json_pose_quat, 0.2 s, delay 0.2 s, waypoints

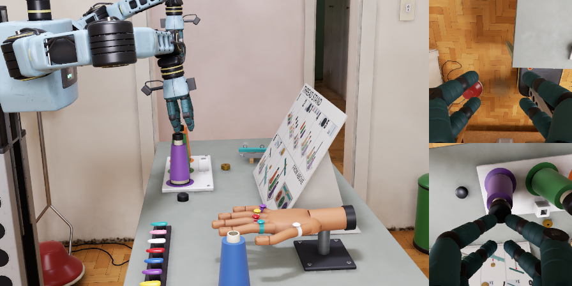R 431 -113 173, 16 -3 -99, 12 99 -1, 9, tips 19 -12 131, 19 13 130, -19 12 131, -19 -12 131. L 408 421 310, 0 0 -100, 0 -100 0, 50, tips 19 33 131, 19 -33 131, -19 -33 131, -19 33 131. Base. Camera 443 -1504 510, 5 96 -27, 100 -6 -3
{"right": {"position": [0.431, -0.113, 0.173], "rotation": [0.082, 0.060, 0.995, -0.008], "gripper": 0.009, "thumb": [0.019, -0.012, 0.131], "index": [0.019, 0.013, 0.130], "middle": [-0.019, 0.012, 0.131], "ring": [-0.019, -0.012, 0.131]}, "left": {"position": [0.408, 0.421, 0.310], "rotation": [0.000, -1.000, -0.001, 0.001], "gripper": 0.050, "thumb": [0.019, 0.033, 0.131], "index": [0.019, -0.033, 0.131], "middle": [-0.019, -0.033, 0.131], "ring": [-0.019, 0.033, 0.131]}, "base": [0.000, 0.000, 0.000]}

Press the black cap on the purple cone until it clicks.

{"right": {"position": [0.431, -0.113, 0.160], "rotation": [0.083, 0.057, 0.995, -0.005], "gripper": 0.000, "thumb": [0.019, -0.010, 0.130], "index": [0.019, 0.008, 0.129], "middle": [-0.019, 0.006, 0.130], "ring": [-0.019, -0.006, 0.130]}, "left": {"rotation": [0.001, -1.000, -0.001, 0.001], "ring": [-0.019, 0.032, 0.131]}}
